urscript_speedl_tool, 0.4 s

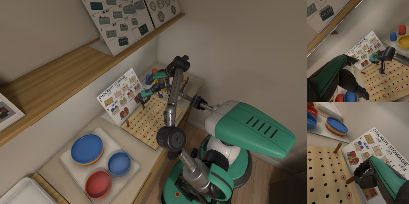R -45 879 753, -15 99 -2, -98 -15 -14, 5, tips 14 42 122, 22 58 127, 0 65 128, -10 40 66, -22 39 60. L 60 569 625, 0 100 0, 83 0 -55, 96, tips 15 12 123, 21 -106 124, 4 -106 125, -13 -107 122, -28 -104 102. Base. Camera 1895, 3 75 66, 100 -4 0

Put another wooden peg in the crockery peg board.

speedl(in_tool([0.029, 0.042, 0.074, 0.00, 0.01, 0.03]), a=5) # right
rq_move(255) # right
set_thumb([0.000, 0.000, 0.000]) # right
set_index([0.000, 0.000, 0.000]) # right
set_middle([0.000, 0.000, 0.000]) # right
set_ring([0.000, 0.000, 0.000]) # right
set_little([0.000, 0.000, 0.000]) # right
speedl(in_tool([0.000, 0.000, 0.000, 0.00, 0.00, 0.00]), a=5) # left
rq_move(0) # left
set_thumb([0.000, 0.000, 0.000]) # left
set_index([0.000, 0.000, 0.000]) # left
set_middle([0.000, 0.000, 0.000]) # left
set_ring([0.000, 0.000, 0.000]) # left
set_little([0.000, 0.000, 0.000]) # left
set_base([0.000, 0.000, 0.000])
